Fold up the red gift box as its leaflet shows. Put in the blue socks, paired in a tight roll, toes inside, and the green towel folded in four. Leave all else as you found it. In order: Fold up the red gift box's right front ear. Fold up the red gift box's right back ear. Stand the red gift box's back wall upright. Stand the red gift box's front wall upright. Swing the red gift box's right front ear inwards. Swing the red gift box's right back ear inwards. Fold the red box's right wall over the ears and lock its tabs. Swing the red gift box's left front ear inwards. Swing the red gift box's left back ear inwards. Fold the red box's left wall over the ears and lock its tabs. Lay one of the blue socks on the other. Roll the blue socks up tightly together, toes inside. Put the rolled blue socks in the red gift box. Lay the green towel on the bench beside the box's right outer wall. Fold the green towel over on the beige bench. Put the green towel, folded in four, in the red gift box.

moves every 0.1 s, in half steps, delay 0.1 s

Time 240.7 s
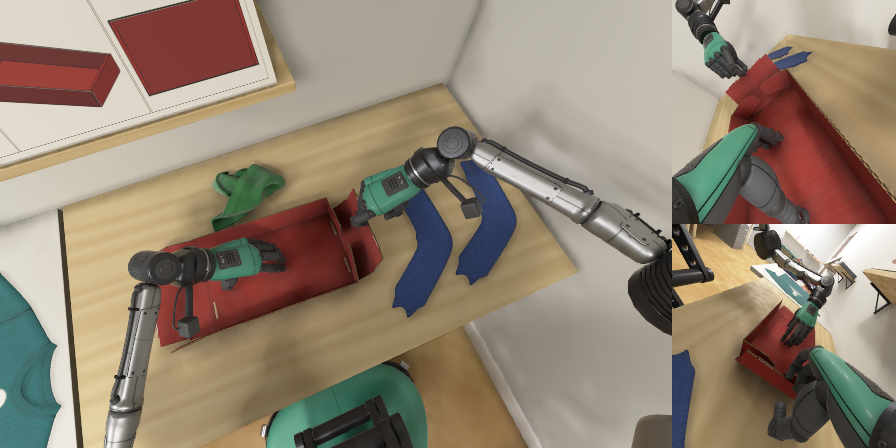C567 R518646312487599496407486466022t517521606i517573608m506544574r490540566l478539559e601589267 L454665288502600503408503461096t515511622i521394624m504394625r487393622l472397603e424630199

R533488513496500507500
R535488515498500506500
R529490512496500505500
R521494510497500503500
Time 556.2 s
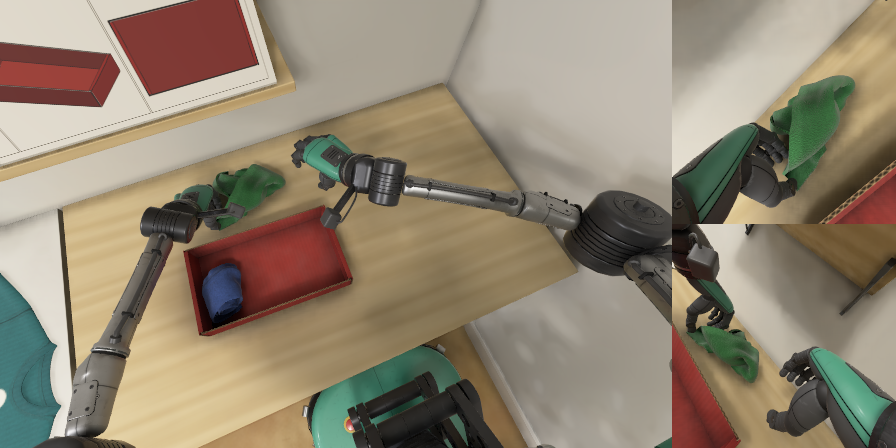C567 R484641337472593525431463562050t515514624i521579625m504579625r487580622l472582610e597604290 L428664322500600499523499403030t514476624i521431625m504431625r488430622l472428609e435595217

L501508498500508500500t501495500i500505500m500504500r500505500l500505500
L501506498500516500500t501496500r500505500l500505500
L501506498500522500500t501495500i500505500m500504500r500505500l500505500
L503506497500524500500t501495500i500505500m500504500r500505500l500505500
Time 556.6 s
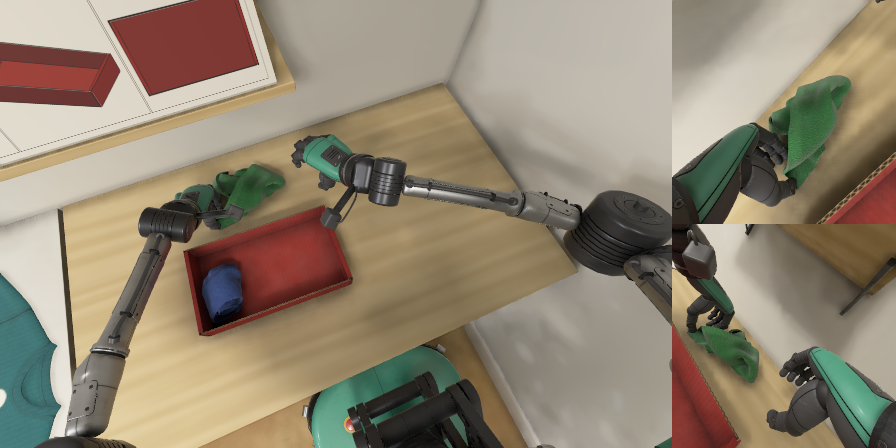C567 R484641337472593525431463562050t515514624i521579625m504579625r487580622l472582610e597604290 L428664322500600499517499402025t514474624i521435625m504434625r488435622l472432609e435595217

L503506497501524498500i500505500m500504500r500505500l500505500
L503506497501522498500t500495500i500505500m500504500r500505500l500505500
L503506497501516498500t500495500i500505500m500504500r500505500l500505500e500500500
L501508496500512500500t500494500i500506500m500504500r500505500l500506500
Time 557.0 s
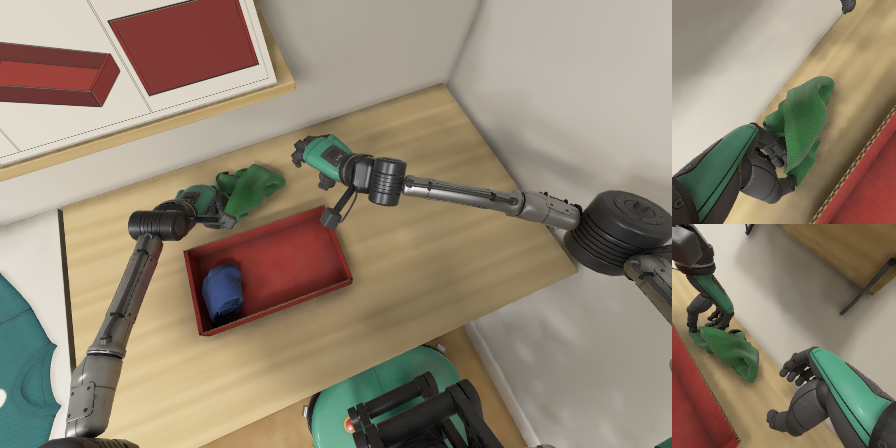C567 R484641337472593525431463562050t515514624i521579625m504579625r487580622l472582610e597604290 L429664322500600500502500400016t515471625i521441626m504439625r488441622l472438609e435596217

L500508494t501494500i500506500m500504501r500505500l500506500
Lt501494499i500506499m500504500r500505500l501506500
Lt500493500i500506499m500505500r500505500l501506500
L500508497t501493500i500506499m500506500r500505500l500506500
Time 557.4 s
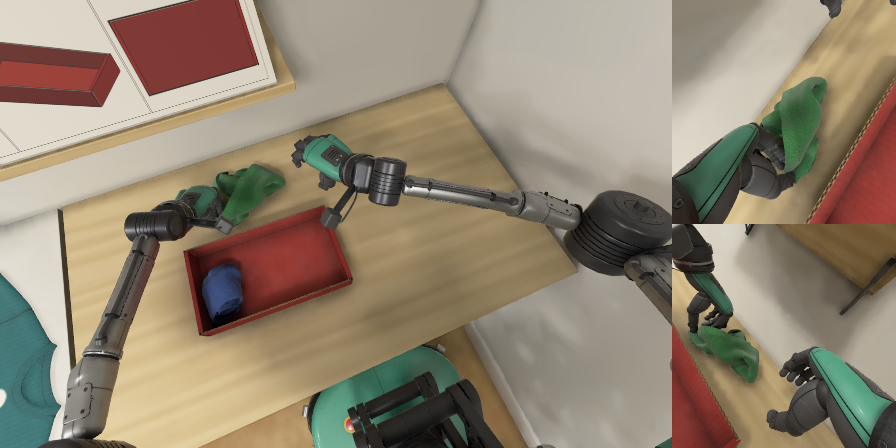C567 R484641337472593525431463562050t515514624i521579625m504579625r487580622l472582610e597604290 L429664321500600499497499400006t514466625i521447626m504443626r488447622l472446609e435595217

Lt500498500r500505500
Lm500506500
Lt501493498i500503499m500502498
Lt502483496i499506498m500503498
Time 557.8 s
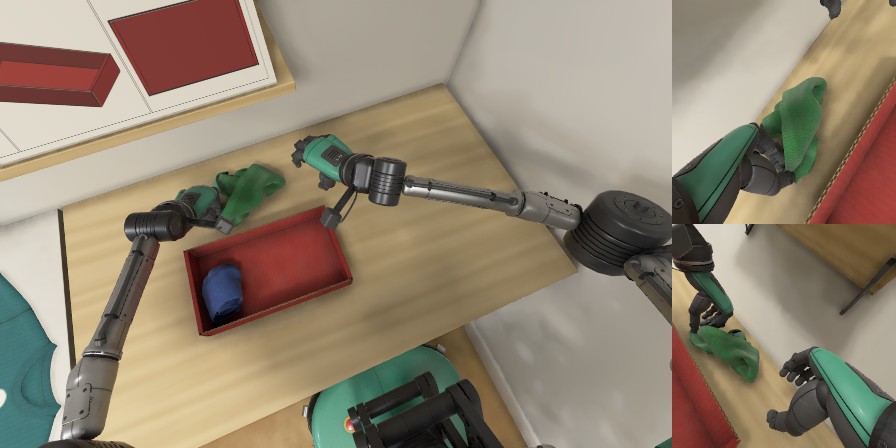C567 R484641337472593525431463562050t515514624i521579625m504579625r487580622l472582610e597604290 L429664321500600500497500400002t514466626i521450625m504448627r488453622l472451609e435595217

Lt503475492i498510496m500505497
Lt503470488i498514494m500507496
Lm501508496
hold
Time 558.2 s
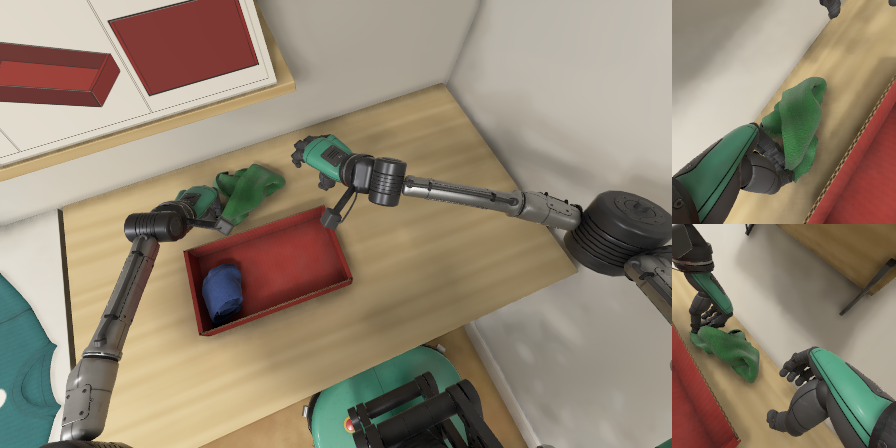C567 R484641337472593525431463562050t515514624i521579625m504579625r487580622l472582610e597604290 L429664321500600500497500400000t514463625i520449626m503448626r488453622l472452609e435595217

L498508499
L498500499
L501490498503502500500
L501476498508502499500
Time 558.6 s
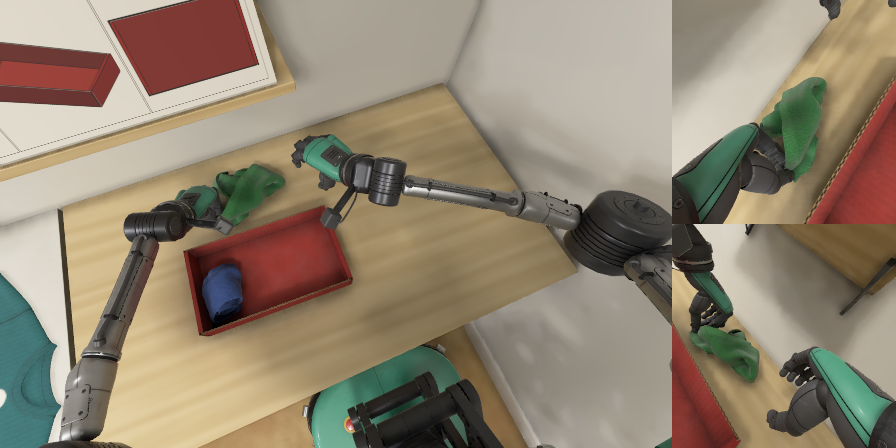C567 R484641337472593525431463562050t515514624i521579625m504579625r487580622l472582610e597604290 L429664321500600499496499400000t514463625i520449626m505449626r488453622l472452609e435595217

L503464500510502498500
L506460500510502498500
L507460498510504498500
L506460500511506499500
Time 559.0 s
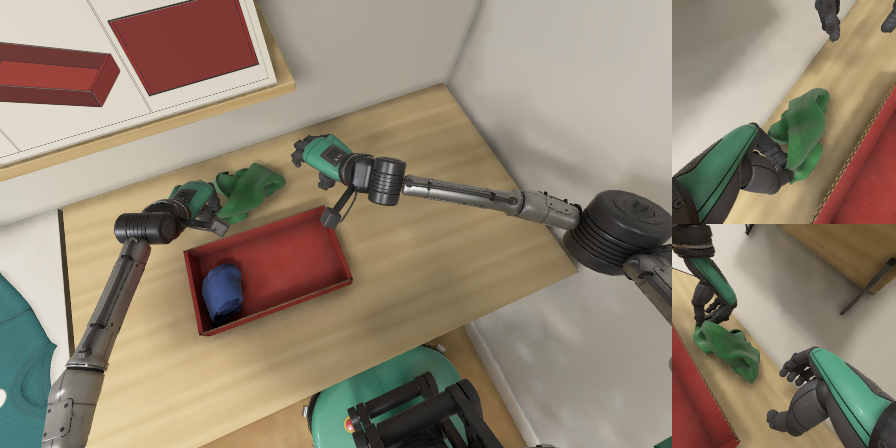C567 R484641337472593525431463562050t515514624i521579625m504579625r487580622l472582610e597604290 L430657321501600506495506400000t514462625i520449626m505449625r488453622l472452609e432593213

L506460500510506501500
L506468500508504499500
L506478500
L503488500503502500500
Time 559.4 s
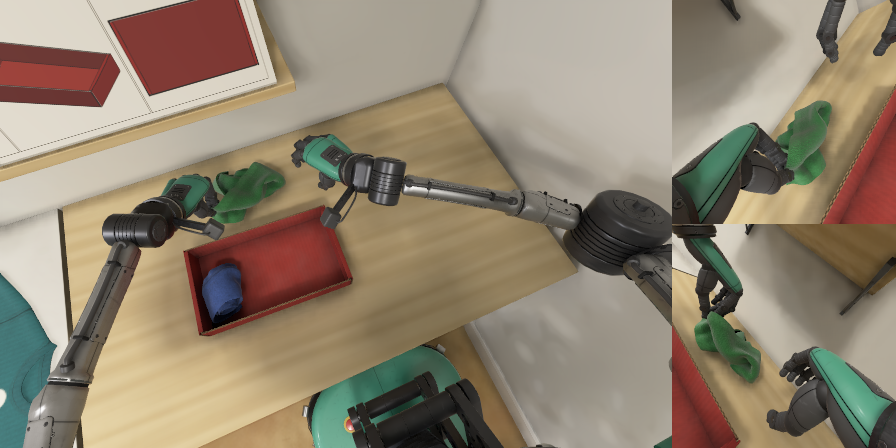C567 R484641337472593525431463562050t515514624i521579625m504579625r487580622l472582610e597604290 L431650321501599513491513401000t514462625i520449626m505449625r488453622l472452609e430592209

hold
hold
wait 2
R502496501 L501500498
R504492501
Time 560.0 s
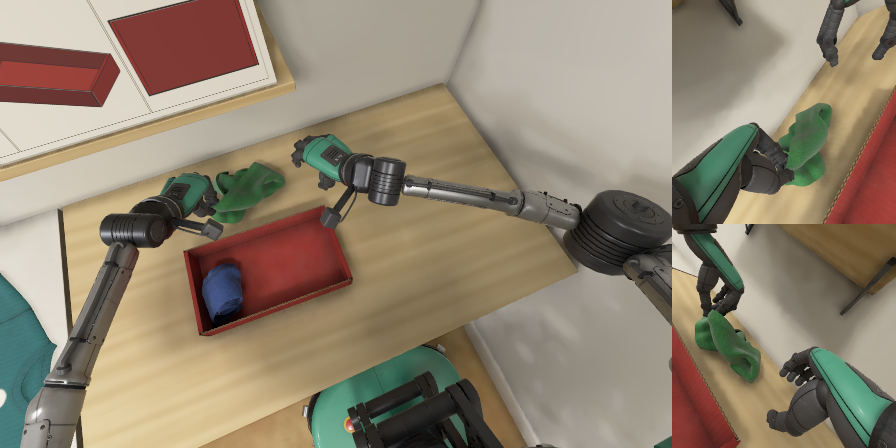C567 R484641337472593525431463562050t515514624i521579625m504579625r487580622l472582610e597604290 L431649322501599513491513401000t514462625i520449626m505449625r488453622l472452609e430591209

R507486504499500502500e505514494
R513480506497500500500e506526487
R521478510494500500500e508532485
R529476515e510532482
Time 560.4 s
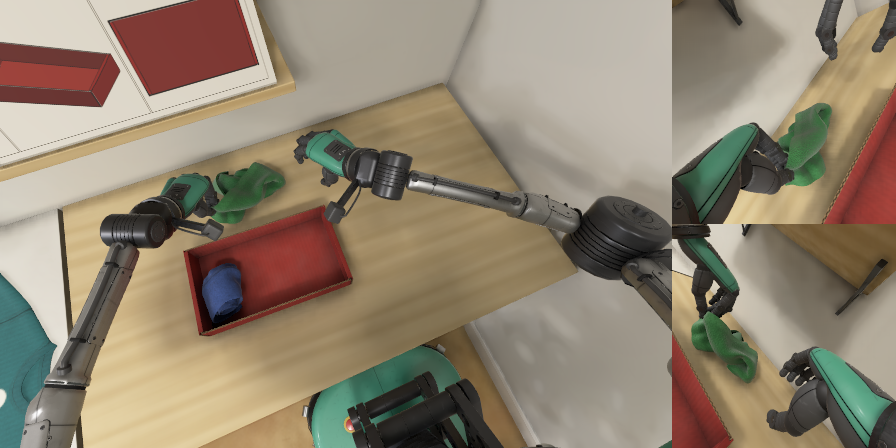C567 R486638338472593523431464563050t515514624i521579625m504579625r487580622l472582610e598607289 L431649321501599513491513401000t514462625i520449626m505449625r488453622l472452609e430592208

R541478520496502499500e513538479
R554476526494502498500e514540475
R569482531494500498500e517544472
R583488536494500498500e521544467
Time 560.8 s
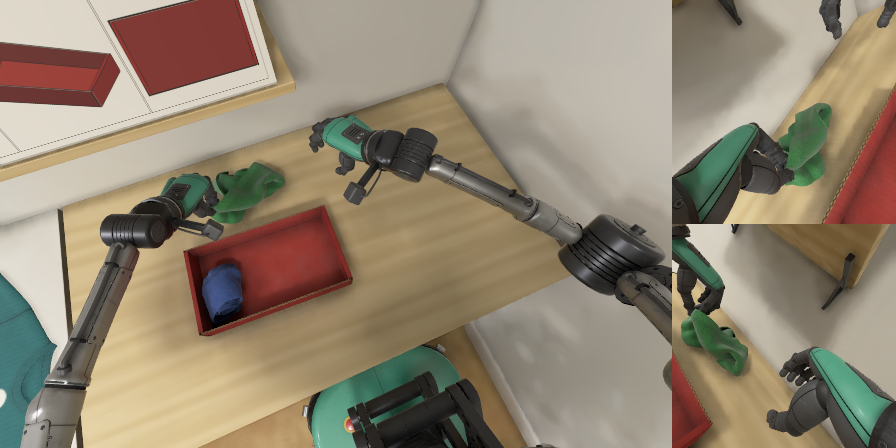C567 R495633343473594520432466565050t515514624i521579625m504579625r487580622l472582610e601614285 L432649321501599513491513401000t514462625i520449626m505449625r488453622l472452609e430592208

R597494537494500498500e523544464
R609500537495500496500e524542463
R619508535495500496500e526540461
R622512530497500495500e524536460
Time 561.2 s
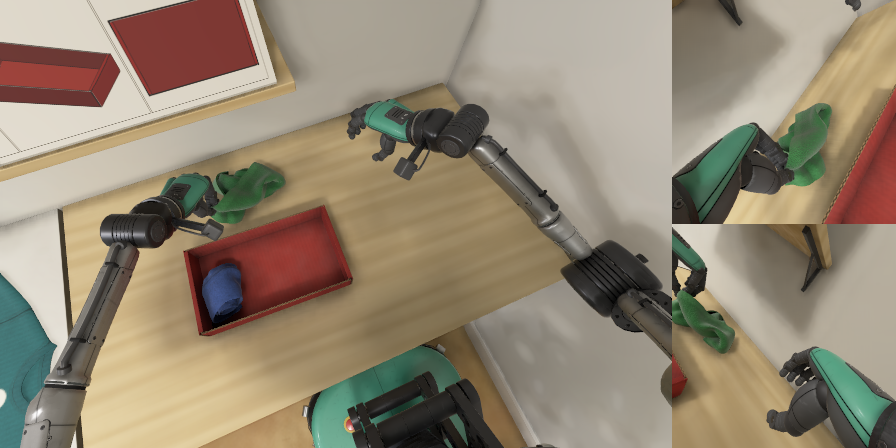C567 R515632351475595518431469565050t515514624i521579625m504579625r487580622l472582610e606623278 L432649321501599513491513401000t514462625i520449626m505449625r488453622l472452609e430591208

R625516524497498495500e524532460
R622518516500498494500e524528463
R613518511500498494500e522524466
R601518506500500494500e519520469
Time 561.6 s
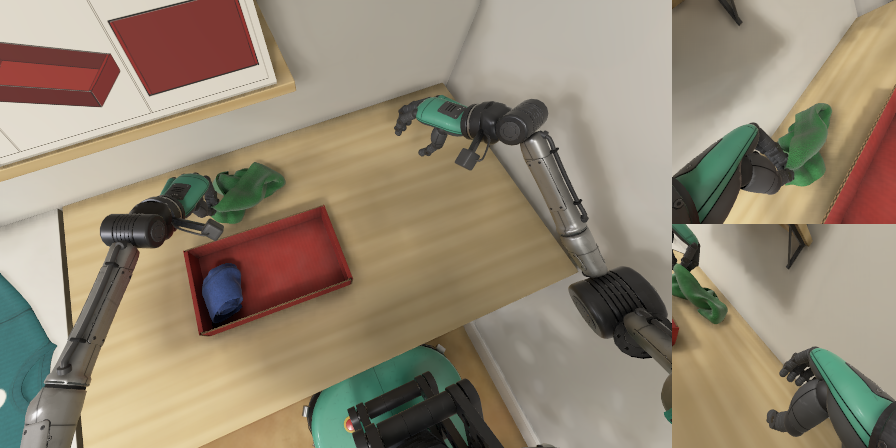C567 R540636355477596517430472565050t515514624i521579625m504579625r487580622l472582610e611630269 L432649321501599513491513401000t514462625i520449626m505449625r488453622l472452609e430591209

R585516503500500494500e517514475
R565512498e513510482 L500500500
R543506500500500497500e508506488
R521504500500500497500e504502495
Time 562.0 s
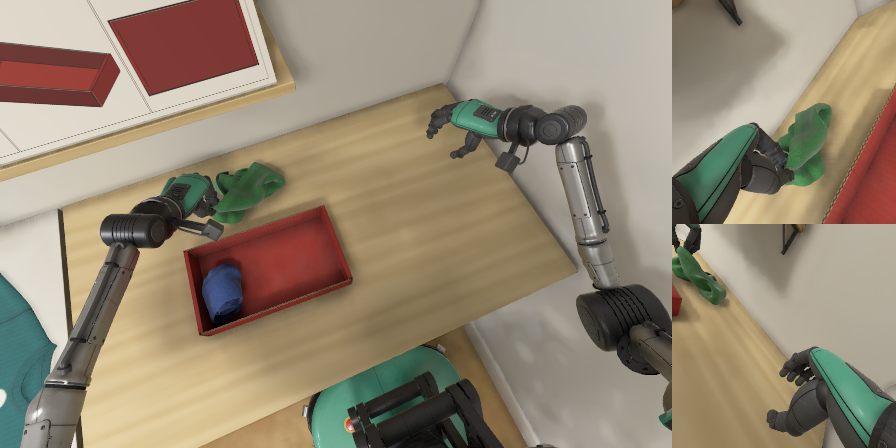C567 R557638356480596517429473565050t515514624i521579625m504579625r487580622l472582610e615633264 L432649321501599513491513401000t514462625i520449626m505449625r488453622l472452609e430591208

hold
R501500498
hold
R500498500
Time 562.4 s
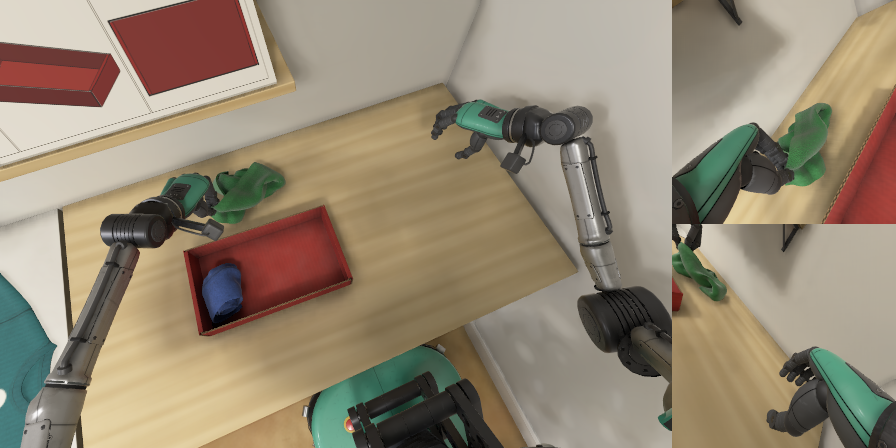C567 R559639356481597517428474565050t515514624i521579625m504579625r487580622l472582610e615634263 L432649321501599513491513401000t514462625i520449626m505449625r488453622l472452609e430592209

L506496502501500498500
L518492510503502500500
L535486517504504498500
L550480525507508498500e507492517
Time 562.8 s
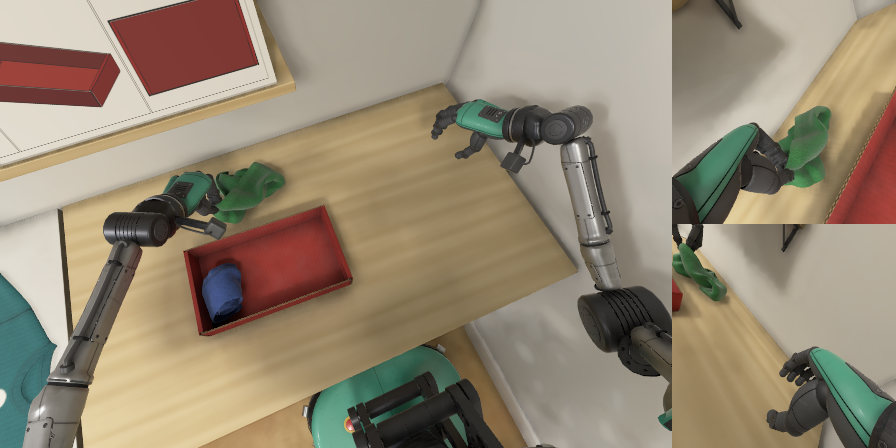C567 R558639356481597517428474565050t515514624i521579625m504579625r487580622l472582610e615633263 L434648323501599515490515402000t514462625i520449626m505449625r488453622l472452609e430592209

L557476529508508499500
L562474530508508499500
L560476529508508499500
L560476529510510498500
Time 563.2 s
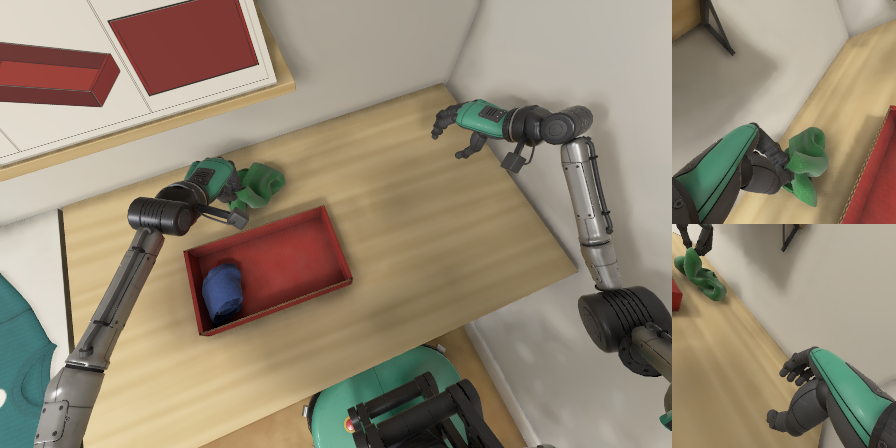C567 R558639356481597517428474565050t515514624i521579625m504579625r487580622l472582610e615633263 L445643329503598520485520403000t514462625i520449626m505449625r488453622l472452609e431591213

L561476527510510498500
L563476526508508497500
L565476525508506497500
L565478525508506497500e514496526
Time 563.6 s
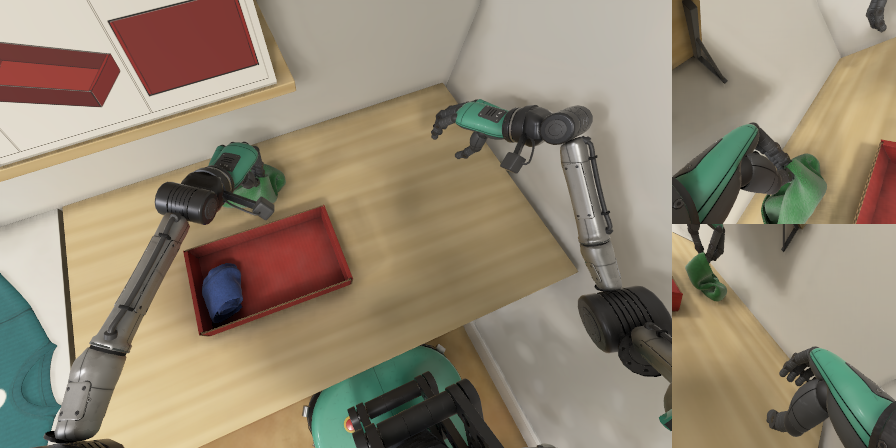C567 R558639356481597517428474565050t515514624i521579625m504579625r487580622l472582610e615633263 L458639335506597525479526406000t514462625i520449626m505449625r488453622l472452609e434591217

L568480525508508499500e516494527
L568480525508506499500
L571480525508506497500
L568478525508506497500
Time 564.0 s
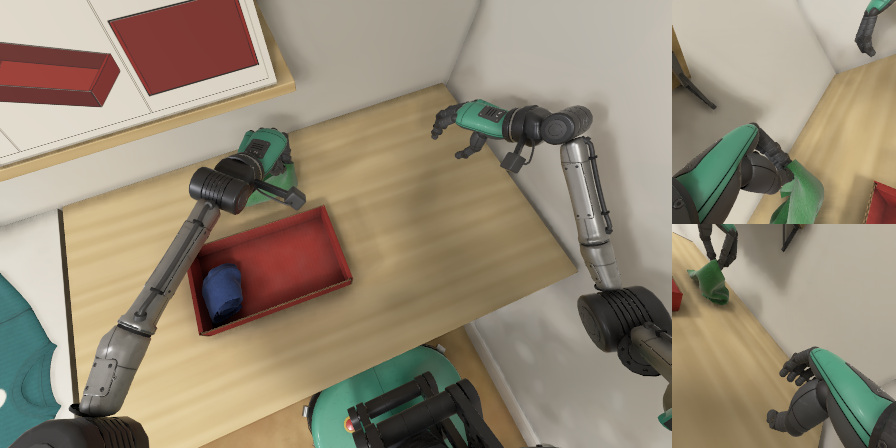C567 R558639356481597517428474565050t515514624i521579625m504579625r487580622l472582610e615634263 L472635340508595530475531408000t514462625i520449626m505449625r488453622l472452609e437591223

L564478524508506497500
L562476523510506498500
L559474520510506498500
L555472519510506498500
